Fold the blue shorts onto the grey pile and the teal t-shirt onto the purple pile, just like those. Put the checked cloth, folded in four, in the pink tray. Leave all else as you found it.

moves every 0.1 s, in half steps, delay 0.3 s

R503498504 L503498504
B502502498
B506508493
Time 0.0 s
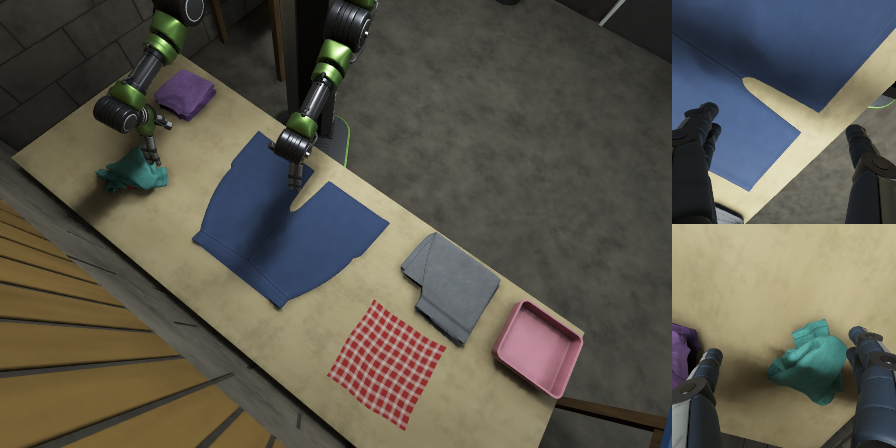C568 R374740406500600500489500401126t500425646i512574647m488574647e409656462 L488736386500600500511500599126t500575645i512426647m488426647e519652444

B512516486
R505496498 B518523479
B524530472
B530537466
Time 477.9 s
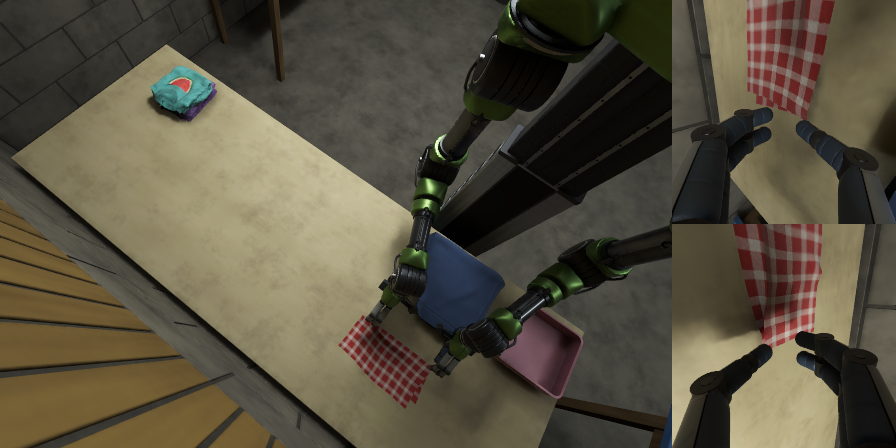C568 R551759271463578450454438437024t500479646i512520647m488520647e589697369 L599759236463579450547562563024t500521646i512480647m488480647e681697300

R487448467504500497500 L476446476504500497500
R487448467 L476448476
R487456472503500499500 L479456479
R491466478503500499500 L485466484501500498500
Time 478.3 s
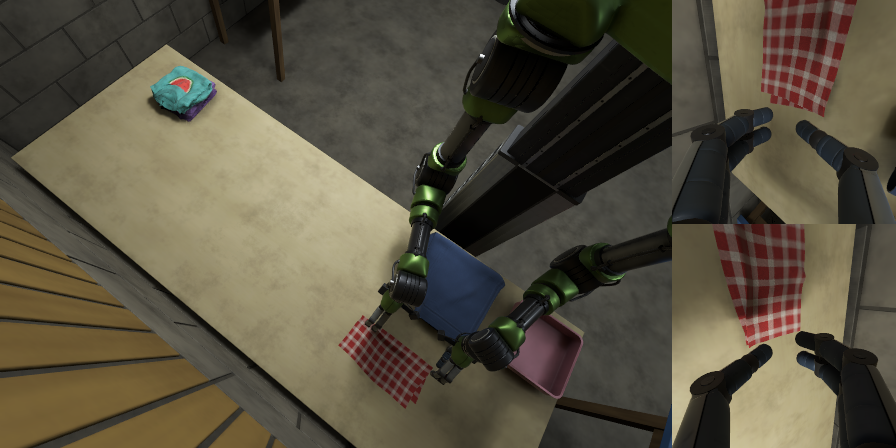C568 R549749266466582453452442434024t500479646i512520647m488520647e587698361 L595749232466582454548558566024t500521646i512480647m488480647e675698296

R496480489 L491480491
R500490496
hold
hold
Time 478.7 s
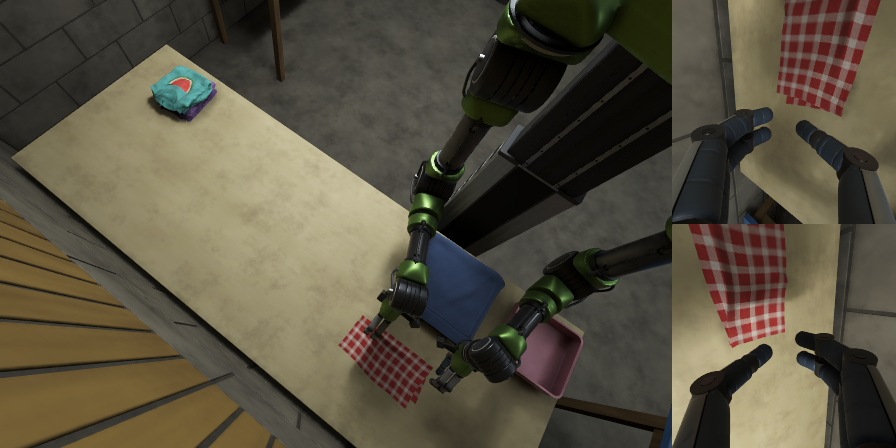C568 R547742261467583455451444433024t500479646i512520647m488520647e585697355 L591742228467583455549556566024t500521646i512480647m488480647e670697292

hold
L501506498504500502500t500504500i500496500m500496500
L501512494510500502500t500513500i500487500m500488500
L501522489516502503500t500520500i500480500m500480500
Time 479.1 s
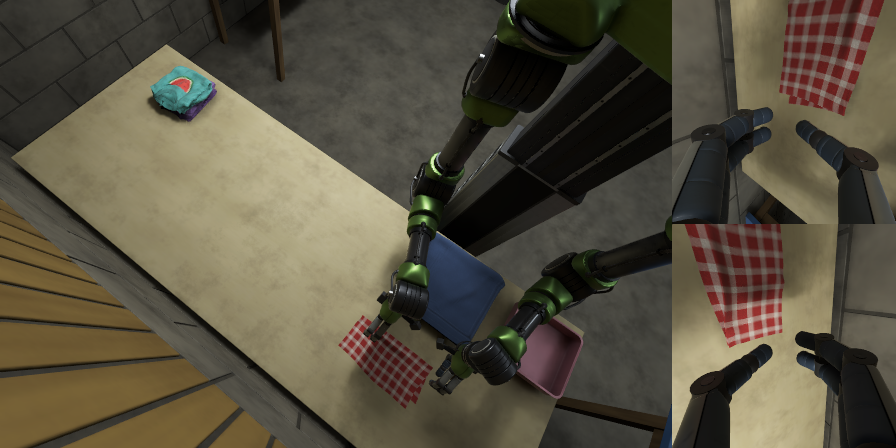C568 R547741261467583455451444433024t500479646i512520647m488520647e585697355 L591741228467583455549556566024t500521646i512480647m488480647e670697292

L501530485521504503500t500519500i500481500m500481500
L499536484524504505500i500487500
R501498503 L500538482524504505500
L500538482524504505500
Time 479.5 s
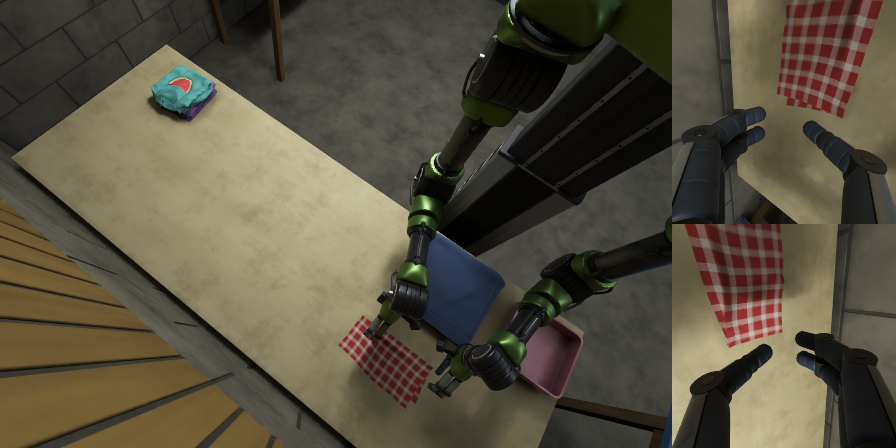C568 R547741261467583455451444433024t500479646i512520647m488520647e585697355 L591744227465585460549552570053t500536646i512466647m488466647e668697290

L501538485524504505500
L500538487524504500500
L499538488523502498500
L498538490522502491500
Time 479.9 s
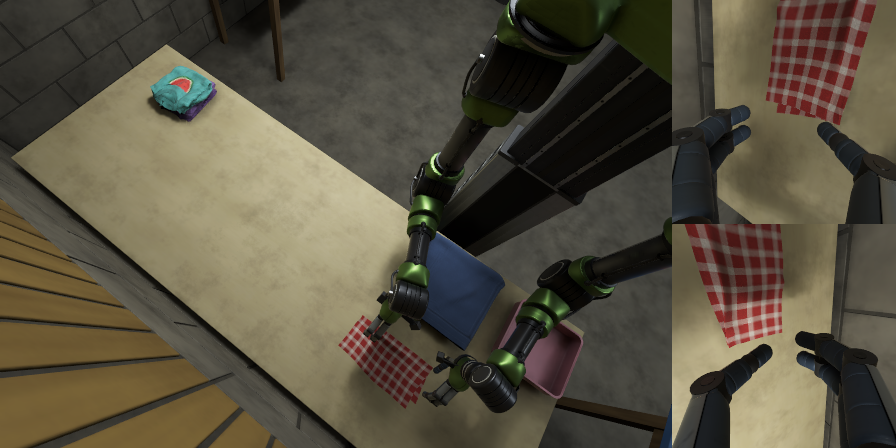C568 R547741261467583455451444433024t500479646i512520647m488520647e585697355 L591751224462589474550543576070t500544646i512457647m488457647e664696285

L498540495522500486500
L497540496521500483500
L497540496522500482500
L495538496522500482500
